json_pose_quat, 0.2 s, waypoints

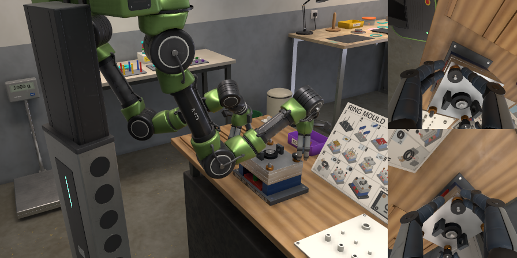R 539 -361 965, -1 0 -100, -82 -57 0, 32, tips 0 -23 145, 12 23 146, -12 28 147. L 442 -159 964, 0 0 -100, 100 9 0, 31, tips 0 25 146, 12 -22 147, -12 -23 147. Base. Camera -516 -1028 1611, 59 70 -41, 75 -66 -5
{"right": {"position": [0.539, -0.361, 0.965], "rotation": [0.001, 0.886, -0.463, -0.003], "gripper": 0.032, "thumb": [0.000, -0.023, 0.145], "index": [0.012, 0.023, 0.146], "middle": [-0.012, 0.028, 0.147]}, "left": {"position": [0.442, -0.159, 0.964], "rotation": [0.000, -0.676, -0.737, -0.001], "gripper": 0.031, "thumb": [0.000, 0.025, 0.146], "index": [0.012, -0.022, 0.147], "middle": [-0.012, -0.023, 0.147]}, "base": [0.000, 0.000, 0.000]}

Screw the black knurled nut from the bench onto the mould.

{"right": {"position": [0.522, -0.345, 0.966], "rotation": [0.001, 0.938, -0.348, -0.003], "gripper": 0.030, "thumb": [0.000, -0.024, 0.145], "index": [0.012, 0.023, 0.147], "middle": [-0.012, 0.022, 0.146]}, "left": {"position": [0.449, -0.174, 0.967], "rotation": [0.001, -0.578, -0.816, -0.001], "gripper": 0.030, "thumb": [0.000, 0.024, 0.145], "index": [0.012, -0.023, 0.147]}}
